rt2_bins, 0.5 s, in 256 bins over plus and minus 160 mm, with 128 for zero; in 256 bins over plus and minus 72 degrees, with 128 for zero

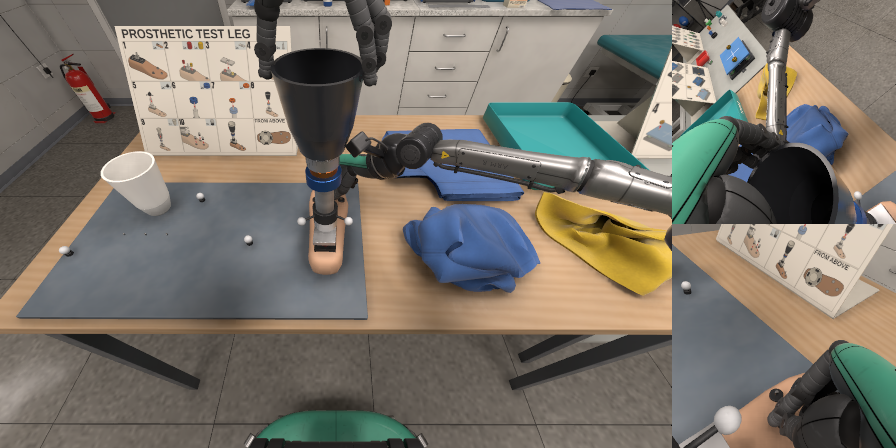R 543 17 860, -22 42 -88, 87 49 2, 0, tips 9 51 121, 18 48 125, 6 44 74, -10 41 66, -22 39 59. L 450 19 1150, 0 0 -100, 10 100 0, 95, tips 15 8 124, 21 -102 125, 4 -101 125, -12 -102 121, -28 -100 105. Base. Head 0 42. Camera 147 0 1265, 63 0 -77, 0 -100 0

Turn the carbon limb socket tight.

0 128 128 129 128 128 128 255 128 128 128 128 128 128 128 128 128 128 128 128 128 128 128 128 127 128 129 128 162 0 128 132 126 127 123 126 128 125 127 128 126 127 129 126 126 128 128 128 128 128
